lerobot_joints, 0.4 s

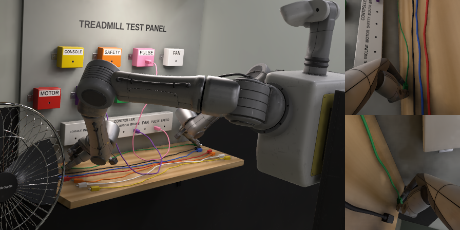R joints 85 35 -123 66 54 -69 73, 801 -371 14, -17 -69 -71, 97 -25 1, 3, tips 16 37 134, 17 66 135, 7 47 80, -11 43 71. L joints 81 55 -120 91 2 -41 70, 778 305 15, 46 54 -71, -77 64 -1, 4, tips 16 -35 135, 17 -63 136, 7 -47 80, -11 -44 71. Torso joints 755. Base. Camera -646 1217 588, 70 -69 -21, -68 -72 10
{"right_j1.pos": 84.5, "right_j2.pos": 34.8, "right_j3.pos": -123.3, "right_j4.pos": 66.3, "right_j5.pos": 54.4, "right_j6.pos": -69.0, "right_j7.pos": 73.1, "right_grip.pos": 3, "right_thumb_x.pos": 16.4, "right_thumb_y.pos": 37.5, "right_thumb_z.pos": 134.4, "right_index_x.pos": 16.8, "right_index_y.pos": 65.6, "right_index_z.pos": 135.3, "right_middle_x.pos": 6.8, "right_middle_y.pos": 47.0, "right_middle_z.pos": 80.2, "right_ring_x.pos": -11.0, "right_ring_y.pos": 43.4, "right_ring_z.pos": 71.3, "left_j1.pos": 80.6, "left_j2.pos": 54.6, "left_j3.pos": -119.8, "left_j4.pos": 90.6, "left_j5.pos": 2.2, "left_j6.pos": -40.9, "left_j7.pos": 69.5, "left_grip.pos": 4, "left_thumb_x.pos": 16.0, "left_thumb_y.pos": -35.2, "left_thumb_z.pos": 134.9, "left_index_x.pos": 16.9, "left_index_y.pos": -63.4, "left_index_z.pos": 136.4, "left_middle_x.pos": 6.9, "left_middle_y.pos": -47.4, "left_middle_z.pos": 80.1, "left_ring_x.pos": -11.1, "left_ring_y.pos": -43.5, "left_ring_z.pos": 70.9, "t1.pos": 754.6, "forward.pos": 0.0, "left.pos": 0.0, "turn_left.pos": 0.0}

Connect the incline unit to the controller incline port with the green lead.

{"right_j1.pos": 86.7, "right_j2.pos": 37.0, "right_j3.pos": -123.0, "right_j4.pos": 71.6, "right_j5.pos": 54.0, "right_j6.pos": -71.3, "right_j7.pos": 74.5, "right_grip.pos": 0, "right_thumb_x.pos": 19.6, "right_thumb_y.pos": 65.8, "right_thumb_z.pos": 122.0, "right_index_x.pos": 22.0, "right_index_y.pos": 38.3, "right_index_z.pos": 122.7, "right_middle_x.pos": 6.8, "right_middle_y.pos": 47.1, "right_middle_z.pos": 75.4, "right_ring_x.pos": -11.0, "right_ring_y.pos": 43.5, "right_ring_z.pos": 68.3, "left_j1.pos": 83.3, "left_j2.pos": 55.7, "left_j3.pos": -121.6, "left_j4.pos": 94.5, "left_j5.pos": 3.2, "left_j6.pos": -42.7, "left_j7.pos": 69.9, "left_grip.pos": 0, "left_thumb_x.pos": 18.2, "left_thumb_y.pos": -54.0, "left_thumb_z.pos": 128.1, "left_index_x.pos": 20.4, "left_index_y.pos": -45.5, "left_index_z.pos": 129.0, "left_middle_x.pos": 6.9, "left_middle_y.pos": -47.6, "left_middle_z.pos": 75.1, "left_ring_x.pos": -11.1, "left_ring_y.pos": -43.6, "left_ring_z.pos": 66.7, "t1.pos": 757.5, "forward.pos": 0.0, "left.pos": 0.0, "turn_left.pos": 0.0}
